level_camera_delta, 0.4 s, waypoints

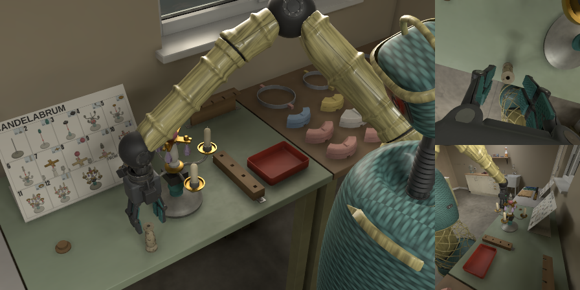R -199 941 914, 1 100 0, 83 -1 56, 56. Camera 1062, -1 61 79, 100 1 0

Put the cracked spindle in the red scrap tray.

R499558502500500500500
